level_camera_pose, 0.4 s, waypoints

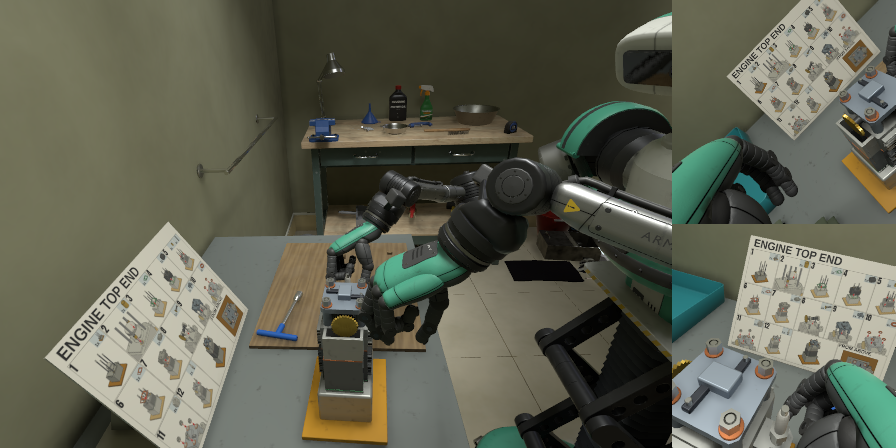R 7 445 604, 0 89 -46, -100 1 3, 12, tips 15 28 124, 16 67 125, 7 44 71, -9 40 63, -21 39 57. L 71 332 367, 2 100 0, 98 -2 -22, 24, tips 15 -28 124, 24 -66 125, 6 -67 125, -10 -40 66, -21 -39 59. Base. Camera 646, -2 44 90, 100 4 0
R502611401500589454400501503012t500500500i500500500m500500500r500500500l500500500 L518583342502600500598498478024t500500500i500500500m500500500r500500500l500500500 B500500500

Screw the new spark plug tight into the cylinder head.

R501610401519588457409500460005t500505500i500494500m499500503r499500503l500500503 L518583341502600500598498478023
